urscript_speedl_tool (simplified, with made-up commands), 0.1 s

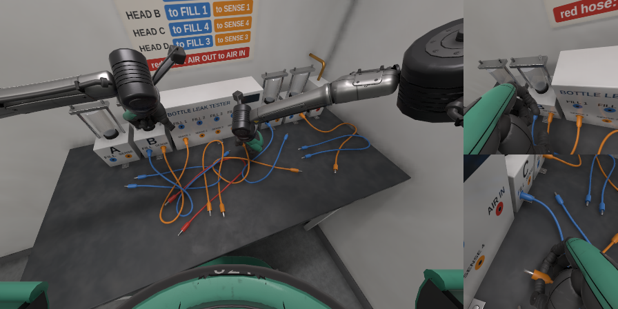R 43 465 418, -39 88 26, 91 33 25, 1, tips 18 35 106, 19 57 107, 7 45 63, -10 43 56, -22 42 51. L -193 300 350, 16 96 22, 82 0 -57, 14, tips 17 -27 107, 17 -67 108, 6 -44 74, -10 -40 66, -21 -39 59. Base. Head 0 47. Camera 1348, 0 78 63, 100 0 0

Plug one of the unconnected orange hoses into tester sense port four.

right: speedl(in_tool([0.068, -0.022, 0.025, 0.05, -0.04, -0.17]), a=5)
right: rq_move(255)
right: set_thumb([0.000, 0.000, 0.000])
right: set_index([0.000, 0.000, 0.000])
right: set_middle([0.000, 0.000, 0.000])
right: set_ring([0.000, 0.000, 0.000])
right: set_little([0.000, 0.000, 0.000])
left: speedl(in_tool([0.000, 0.000, 0.000, 0.00, 0.00, 0.00]), a=5)
left: rq_move(218)
left: set_thumb([0.000, 0.000, 0.000])
left: set_index([0.000, 0.000, 0.000])
left: set_middle([0.000, 0.000, 0.000])
left: set_ring([0.000, 0.000, 0.000])
left: set_little([0.000, 0.000, 0.000])
set_base([0.000, 0.000, 0.00])
set_head([0.00, 0.00])
